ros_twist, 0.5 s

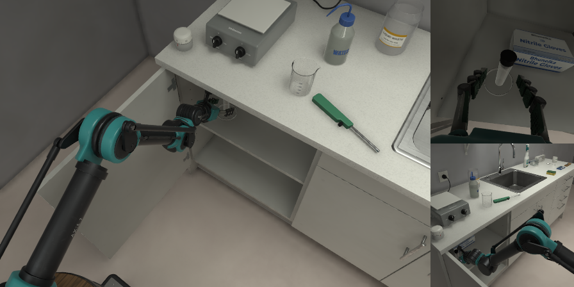R 330 -987 77, -1 -79 -62, -100 2 -1, 70. Camera -212 -240 1245, 33 -42 -84, -81 -58 -4

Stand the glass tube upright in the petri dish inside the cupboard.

twist: {linear: {x: -0.001, y: 0.181, z: 0.110}, angular: {x: 0.01, y: 0.01, z: 0.02}}
gripper: {position: 0.070}
